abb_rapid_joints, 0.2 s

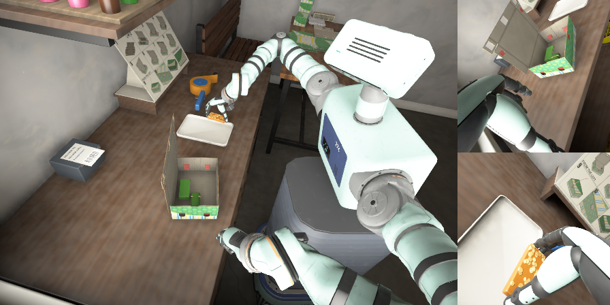R joints 68 92 -61 132 85 -98 122, 463 -332 76, -9 -2 -100, 87 -48 -7, 76, tips 13 -5 105, 18 83 106, 3 84 106. L joints 44 113 -27 131 126 -48 5, 425 278 168, 0 0 -100, -70 71 0, 60, tips 13 10 103, 13 -89 104, 5 -36 62. Torso joints 157. Base. Camera 485 507 725, -7 -70 -71, -100 2 8
T_ROB_R: MoveAbsJ [68.1,91.8,-60.8,132.3,85.0,-97.9,122.3], vmax, fine, tool0;
T_ROB_R: g_MoveTo 76.2;
T_ROB_R: Set_thumb [12.8,-4.9,104.8];
T_ROB_R: Set_index [17.6,83.3,105.7];
T_ROB_R: Set_middle [3.2,84.3,105.5];
T_ROB_L: MoveAbsJ [43.5,113.1,-27.2,130.6,125.7,-48.0,5.4], vmax, fine, tool0;
T_ROB_L: g_MoveTo 60.3;
T_ROB_L: Set_thumb [13.1,10.2,103.0];
T_ROB_L: Set_index [13.1,-89.2,103.6];
T_ROB_L: Set_middle [5.1,-36.2,62.1];
Set_torso [156.6];
Set_base [0.0,0.0,0.0];

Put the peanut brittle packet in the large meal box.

T_ROB_R: MoveAbsJ [68.2,94.0,-58.4,131.3,87.6,-90.9,108.1], vmax, fine, tool0;
T_ROB_R: g_MoveTo 61.3;
T_ROB_R: Set_thumb [13.2,11.6,106.9];
T_ROB_R: Set_index [17.0,70.8,107.5];
T_ROB_R: Set_middle [3.3,80.5,105.7];
T_ROB_L: MoveAbsJ [43.6,113.0,-27.2,130.6,125.7,-48.1,5.5], vmax, fine, tool0;
T_ROB_L: g_MoveTo 60.8;
T_ROB_L: Set_thumb [13.8,10.9,103.2];
T_ROB_L: Set_middle [5.1,-36.2,62.2];
Set_base [0.0,-0.1,0.0];
